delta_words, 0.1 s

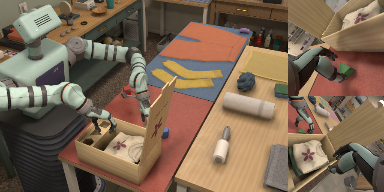R -168 781 881, 5 100 -1, 100 -5 -6, 30, tips 12 18 104, 18 60 105, 3 61 105. L -11 936 1088, 2 100 -4, -44 4 90, 58, tips 13 -4 104, 18 -75 105, 4 -74 105. Base. Camera 1004, -2 58 81, 100 3 0

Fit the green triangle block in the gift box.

R right 0 close 1t500500500i500500500m500500500 L down 10 near 1 tipaway 0 close 1t500500500i500500500m500500500 B500500500
